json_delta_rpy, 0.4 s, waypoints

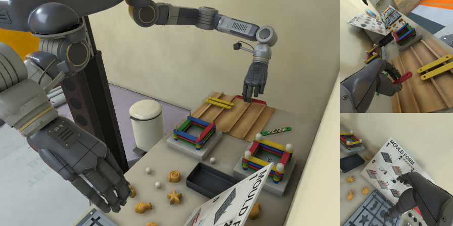R 371 -472 1053, 0 0 -100, 100 0 0, 96, tips 15 -12 123, 21 106 124, 4 106 125, -13 107 122, -28 104 102. L 525 203 860, 1 1 -100, 7 100 1, 14, tips 15 -31 125, 24 -60 126, 6 -60 126, -10 -41 64, -21 -39 58. Base. Camera 629 -660 1397, -38 72 -58, 90 43 -7

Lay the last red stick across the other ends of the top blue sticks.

{"right": {"position": {"x": 0.1, "y": -0.1, "z": 0.0}, "rotation": {"roll": 0.0, "pitch": -0.1, "yaw": 0.0}}, "left": {"position": {"x": -49.4, "y": -63.9, "z": 38.2}, "rotation": {"roll": -0.3, "pitch": 0.3, "yaw": 24.7}, "grip": 0.11, "thumb": {"thumb_x": 0.2, "thumb_y": -2.0, "thumb_z": -0.3}, "index": {"index_x": -0.4, "index_y": 1.1, "index_z": -0.4}, "middle": {"middle_x": 0.0, "middle_y": 0.9, "middle_z": -0.3}, "ring": {"ring_x": 0.0, "ring_y": -0.1, "ring_z": -0.2}, "little": {"little_x": 0.2, "little_y": 0.0, "little_z": -0.1}}}
